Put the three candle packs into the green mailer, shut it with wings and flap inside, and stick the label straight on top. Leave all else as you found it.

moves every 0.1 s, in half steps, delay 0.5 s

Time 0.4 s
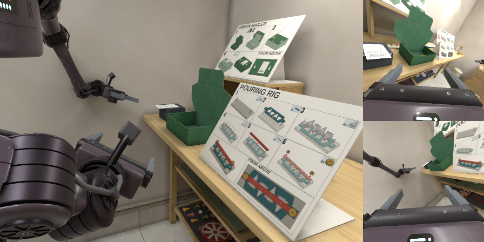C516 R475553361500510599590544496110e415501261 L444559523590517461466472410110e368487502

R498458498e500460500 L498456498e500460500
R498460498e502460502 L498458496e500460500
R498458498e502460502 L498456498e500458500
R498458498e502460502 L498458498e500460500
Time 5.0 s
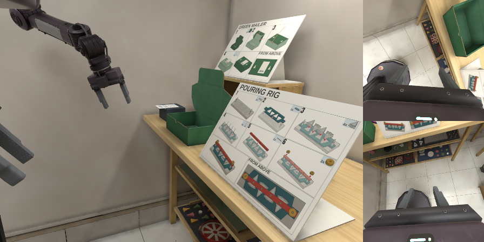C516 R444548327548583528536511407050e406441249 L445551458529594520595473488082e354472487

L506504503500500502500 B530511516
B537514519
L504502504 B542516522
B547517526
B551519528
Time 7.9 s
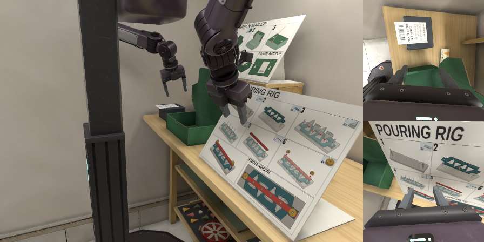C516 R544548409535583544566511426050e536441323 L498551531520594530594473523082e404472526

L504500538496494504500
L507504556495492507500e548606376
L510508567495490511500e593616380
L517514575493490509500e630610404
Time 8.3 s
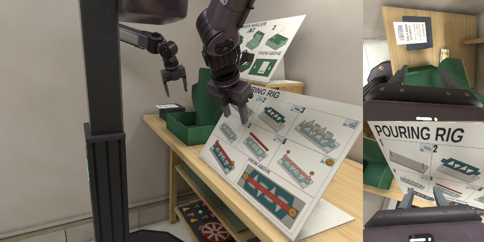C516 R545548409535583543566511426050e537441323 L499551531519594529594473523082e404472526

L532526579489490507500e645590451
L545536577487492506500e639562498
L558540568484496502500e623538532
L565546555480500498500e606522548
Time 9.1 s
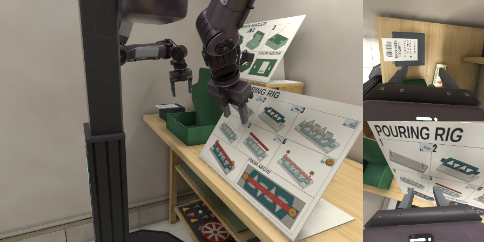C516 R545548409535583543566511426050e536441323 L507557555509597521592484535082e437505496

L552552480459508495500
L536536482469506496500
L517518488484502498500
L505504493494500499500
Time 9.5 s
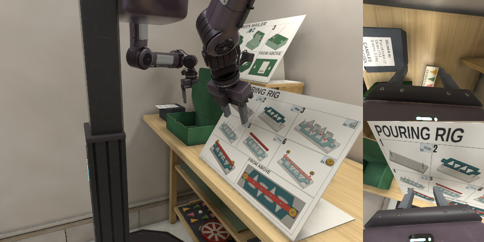C516 R545548409535583543566511426050e537441323 L522569563510600501593491536082e460508507

L500498496498500498500
hold
L496500500
hold
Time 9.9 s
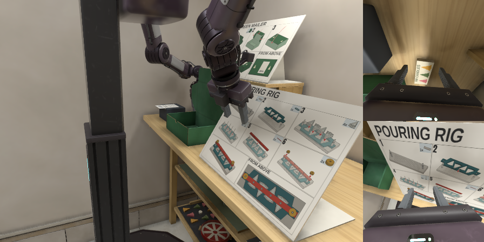C516 R545548409535583543566511426050e537441323 L535581560512595472594498533082e476503520

L500504496
L501512490
L504522479
L507530471500500498500
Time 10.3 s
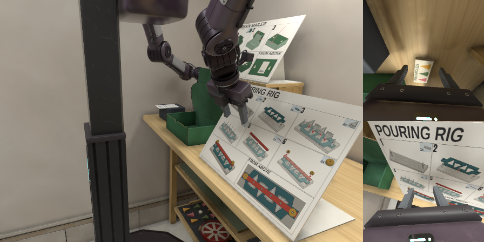C516 R545548409535583543566511426050e537441323 L536582559513594469594498533082e477502521

L509532471
L507526475
L504516483498498498500
hold
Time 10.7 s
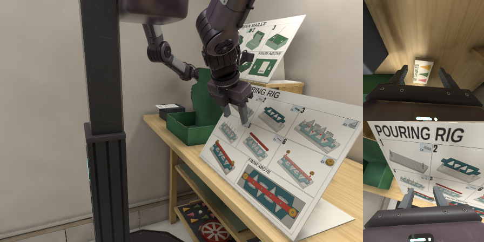C516 R545548409535583543566511426050e537441323 L536583559513594469594498533082e477502521

L498500500500500500500
L498498500502500500463
L498498500500500500500
hold
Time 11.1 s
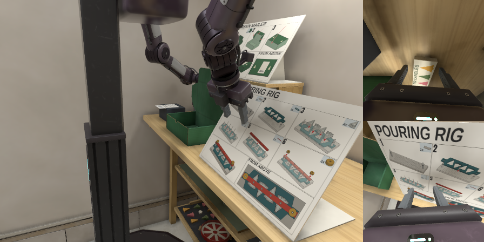C516 R545548409535583543566511426050e537441323 L538590552513594468594498533082e475503519

hold
hold
hold
hold
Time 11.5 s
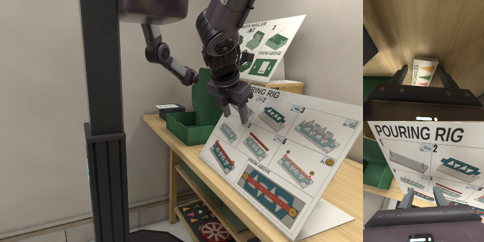C516 R545548409535583543566511426050e537441323 L538591552514594468594498534082e475503519

L496490504
L497478508
L497472510
L497474508
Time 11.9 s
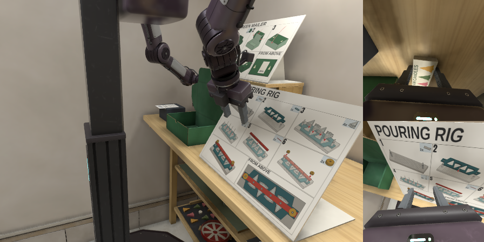C516 R545548409535583543566511426050e537441323 L538591552514594468594498534056e476503519

L496484504
hold
hold
L491494507508498501500
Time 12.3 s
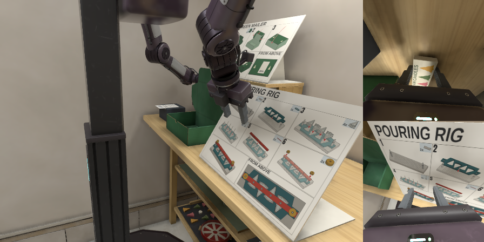C516 R545548409535583543566511426050e537441323 L538589553514594468594498534055e476503519

L480486518517496504500
L461470529529492507500e455520463
L446452539538488512500e436520455
L434434540542486513500e429514460
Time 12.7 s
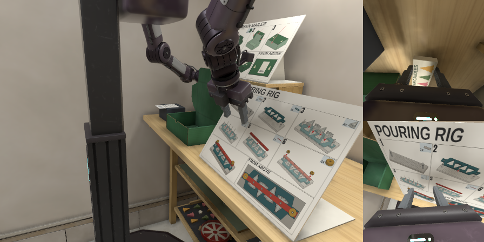C516 R545548409535583543566511426050e537441323 L537585554514594468594498534055e476503519

L428424537542488515500e430510468
L422424523536490516500e436506469
L419430512530490515500e442502467
L417446494524492513500
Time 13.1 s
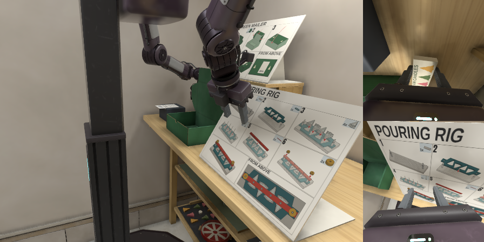C516 R545548409535583543566511426050e537441323 L533582558512597480593496537055e470506515

L418460471520496512500
L427472448515498508500
L443480430511498505500
L466488415508498499500
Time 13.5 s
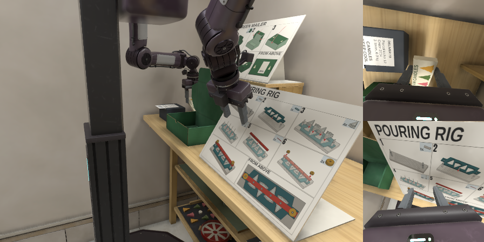C516 R545548409535583543566511426050e537441323 L518566565502599511590494543055e455508506

L487492405505500493500
L502502401500502486500
L511514402496504482500
L514532402487506479500e455414646
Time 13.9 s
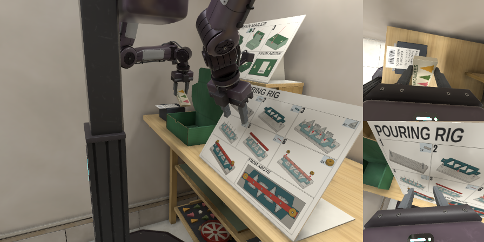C516 R545548409535583543566511426050e537441323 L503557561494596526589493546055e438506497

L519546403479508476500e489416646
L521556409469508477500
L529560418462510482500
L536558429454510489500e524538479
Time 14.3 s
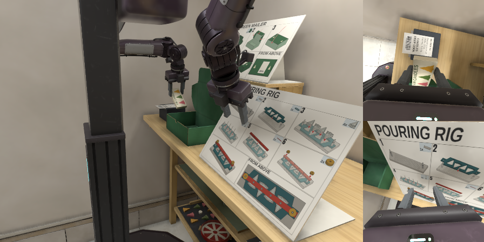C516 R545548409535583544566511426050e537441323 L498555539498595532588487546055e418496504

L537550441453510494500
L535544456454510499500
L530542466458508503500
L522544479472504503500
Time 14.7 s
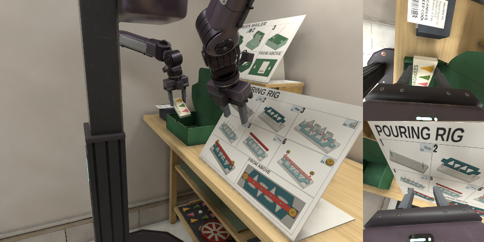C516 R545548409535583543566510426050e537441323 L501564518514597518588480544055e414481530

L513546490486502502500
L505546495494502499500
L500540500
L498528500
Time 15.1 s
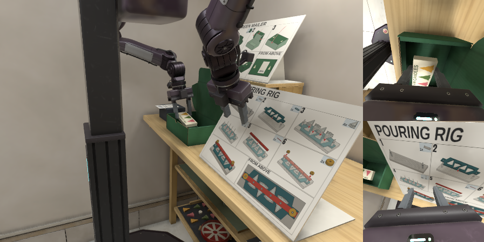C516 R545548409535583543566511426050e537441323 L509575504518597483590490542055e421490525

L500514500500500500513
L500506502
hold
hold
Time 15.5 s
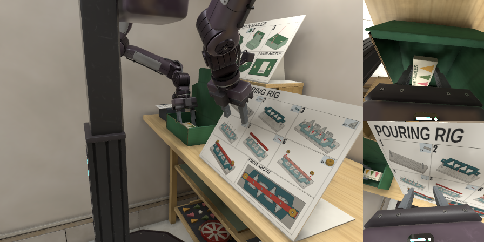C516 R545548409535583543566511426050e537441323 L512586501516594469591498541055e429496523

hold
hold
hold
hold
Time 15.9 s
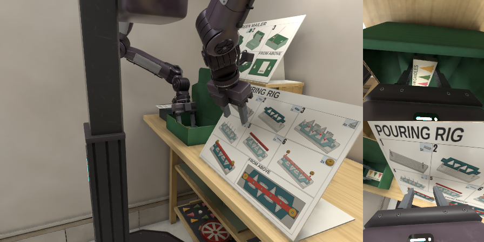C516 R545548409535583543566511426050e537441323 L512590501516594469591498541055e430497523

R497494510502492502528 L496484502
R499486522507484505500 L496466504
R499476538511472511500 L495444507
R498466551516462514500 L493424511e479484513
R498454555516458514500 L489410513503504494500
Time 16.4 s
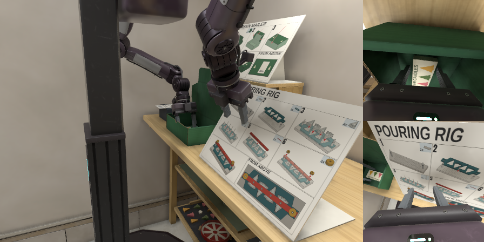C516 R545548409535583543566511426050e537441323 L512590501516594469591498541068e430497523

R498446553514456514500 L486404514507510487482
R500436552514458512500 L478396515512520480500
R506428550513460509500 L474390519519530474500e435426528
R517422544510462503500 L477390531525540471500e441420529
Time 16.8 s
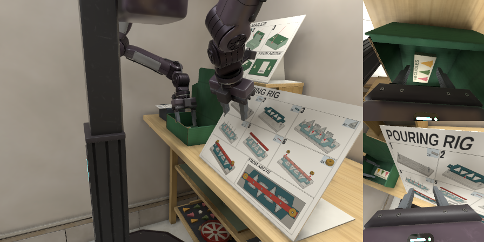C516 R545545414526582551574517435058e540436324 L512583502516594469591498541068e428495524

R533424540510468497500 L483400542527550473500e453420532
R555442536509474493500 L493430561529560474500e469434526
R574462527507480489500e468630484 L501462576529564474500
R587490518506484485500 L502502586531568476500
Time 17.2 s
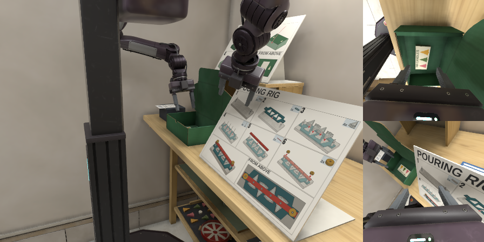C516 R545536424503578563587530460078e544428326 L510565504521594472593490536068e419486530

R594514513504484483500 L496542589532570478500
R591538507502486486500 L486568584532564482500
R585556506500486486500 L474580572533558488500
R572572499498486486500 L470570550530544494500
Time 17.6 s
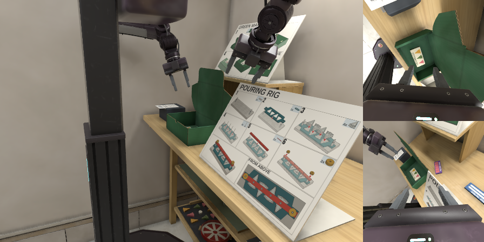C516 R553519435484572568594531489078e543431325 L506541515533592481593465494050e409469536

R564578492496486486500 L475548529520530498500
R555586485492486487500 L485524512512516499500
R548592482490488487500 L494506503
R544598479488490487500
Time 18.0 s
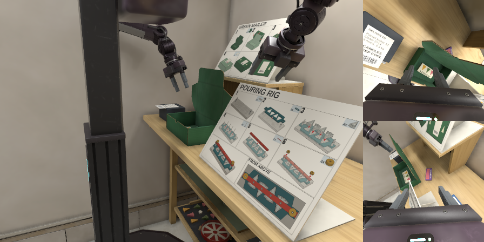C516 R574521438484571569598521501078e542461330 L505548533539591483570459442050e407464537

R541602473487492489500
R538604467487492489500
R536606462484494488500
R530596460485496490500e527502537
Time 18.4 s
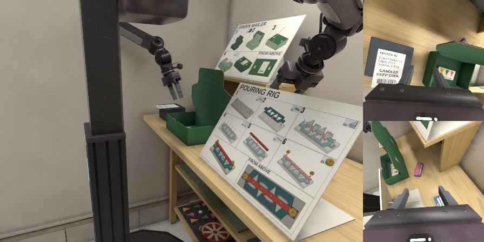C516 R588538437484574565599512512078e548472341 L501560541538592488552468421050e407463539

R524582463487496491500e534490532
R517554472489496493500e525490525
R506528485e512496515
R501508494498500498500e505498505
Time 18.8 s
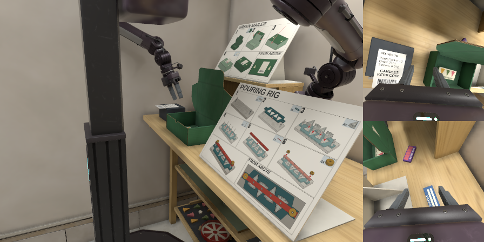C516 R598561432485581557598505519078e553477351 L500560541538592488552468421050e407463538

Re502500504
hold
hold
R498512502
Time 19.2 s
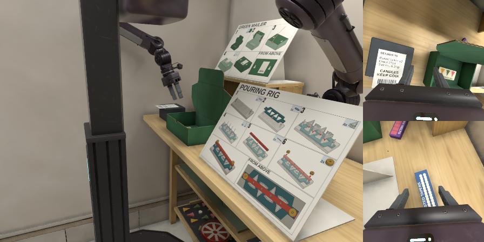C516 R603579424488587548597501522078e559477358 L501560541538592488552468421050e407463538

R499524506502498500500
R501536510e512508537
R503542510502498500500e516508546
R501534508502498500500e511510543
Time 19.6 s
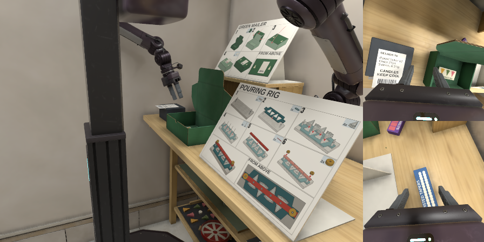C516 R604580424488587547597501522078e559477358 L500560541538592488552468421050e407463538

R499522506502498500500e508508529
R498510500e504502516
hold
hold
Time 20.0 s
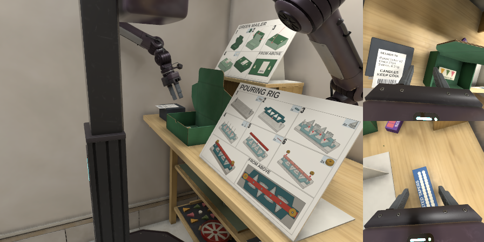C516 R604585425488587548597501523078e560478363 L500560541538592488552468421050e407463538

R500500498500500500460
R500498500500500500460
R498498500500500500460
hold
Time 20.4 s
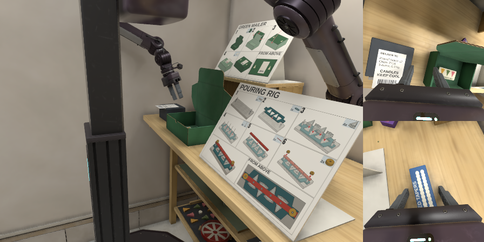C516 R604591427487586549597501525078e562480369 L501560541538592488552468421050e407463538

R498498498500500500462
hold
hold
hold
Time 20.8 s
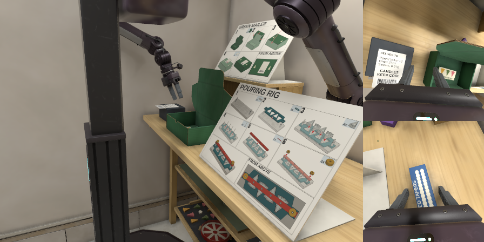C516 R605591426487586549597501525078e562480370 L500560541538592488552468421050e407463538

R498496500
R496486500
R494474501e505482475
R492462503e508470467
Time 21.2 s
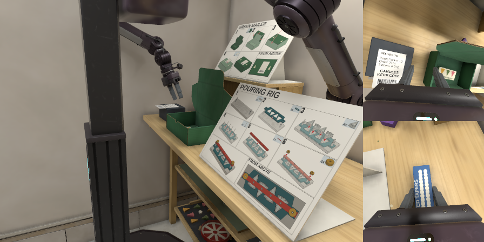C516 R604591427487586549597501525045e562480370 L500560541538592488552468421050e407463538

R493456505e509470471
R494470503e504480483
R496488500
hold
hold
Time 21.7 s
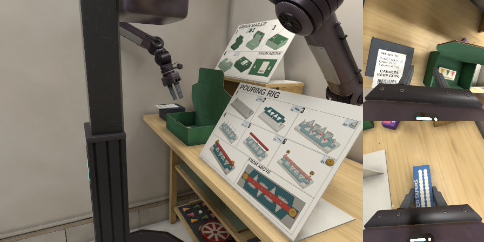C516 R604589427487586549597501525045e562478366 L501560541538592488552468421050e407463538

R498498498
hold
R498494498
R493480505500500498500
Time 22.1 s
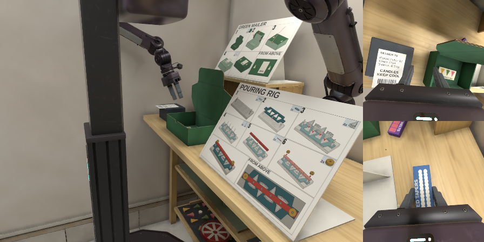C516 R603582428487586549597501525045e563474362 L500560541538592488552468421050e407463538

R485462512
R474436521
R467412530500500498500
R462400535500498498500
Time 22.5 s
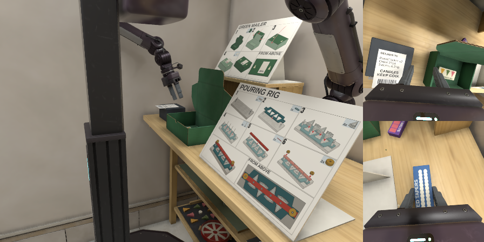C516 R603582428487586549597501525045e563473361 L500560541538592488552468421050e407463538

R460400535500498498500
R460404533500498498500
R460406533500496498500
R453410532500494498500
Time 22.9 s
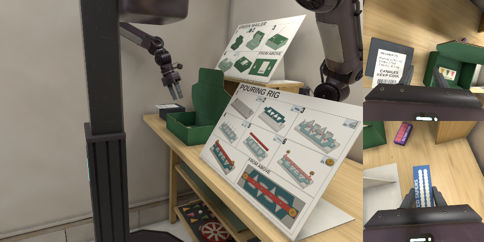C516 R599571432488587549597500524045e562470356 L501560541538592488552468421050e407463538

R449412530500496498500
R441414529502496498500
R435418530502494496500
R427432531502494496500
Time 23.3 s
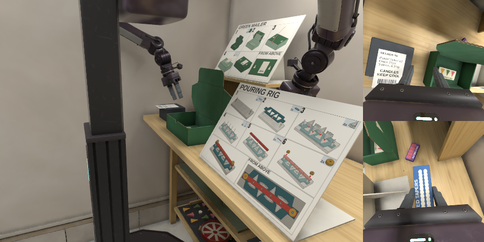C516 R591550439490587548597497526045e561462348 L500560541538592488552468421050e407463538

R421444530504496498500
R415460530504496498500
R411474531506496497500
R407492531506496499500
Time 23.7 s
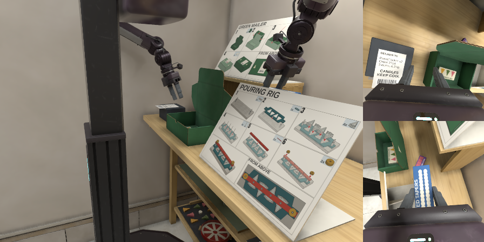C516 R579531446490587548596495529045e561457345 L501560541538592488552468421050e407463538

R407508533506496499500
R412524539508496499500
R418538542508496501500
R429550543
